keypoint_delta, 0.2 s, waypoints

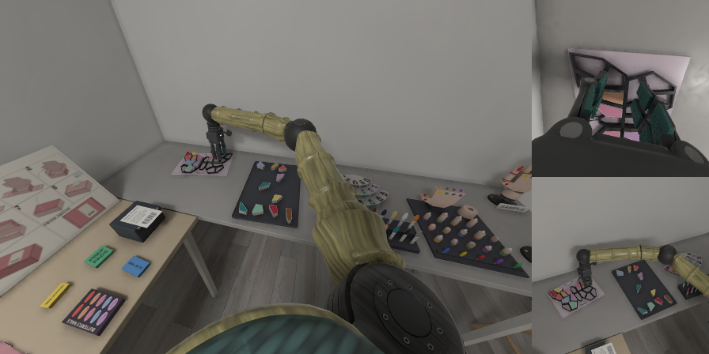R -263 528 870, 1 100 0, -26 0 -97, 50. Base. Head -39 39. Camera 1388, 0 62 78, 100 0 0

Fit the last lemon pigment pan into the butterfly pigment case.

R529496470495501490504500505 B500500500 E501500
